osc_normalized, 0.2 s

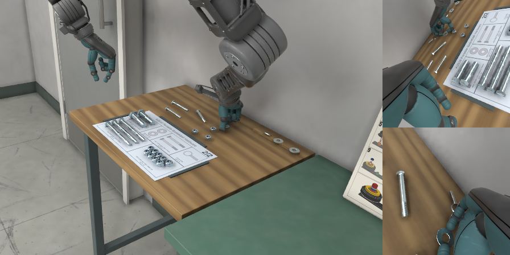R 481 -37 -4, 0 0 -100, 85 52 0, 14, tips 17 26 107, 18 65 108, 7 43 74, -10 40 66. L 183 246 129, -8 5 -100, -84 54 9, 4, tips 15 -33 124, 16 -61 126, 6 -44 74, -10 -40 66. Base. Camera -296 -847 568, 55 70 -46, 80 -59 5

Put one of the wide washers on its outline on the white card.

[0.000, 0.000, 0.000, 0.000, 0.000, 0.000, 1.00, -0.004, 0.005, -0.010, -0.004, 0.005, -0.016, 0.000, 0.000, -0.019, 0.000, -0.003, -0.011, 0.000, 0.000, 0.000, 0.000, 0.000, 0.000, 0.91, 0.000, 0.000, 0.000, 0.000, 0.000, 0.000, 0.000, 0.000, 0.000, 0.000, 0.000, 0.000, 0.000, 0.000, 0.000]
